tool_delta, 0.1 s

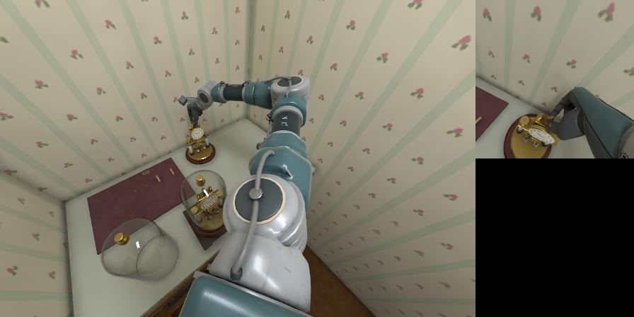R -219 479 650, -18 98 -8, -61 -5 79, 0, tips 15 37 124, 16 58 125, 6 45 64, -10 42 57, -22 41 52. Base. Head -73 49. Camera 701, 0 75 66, 100 0 0

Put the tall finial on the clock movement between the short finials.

R499499506500500500500t501508498i501493498m500499500r500500500l500500500 B500500500
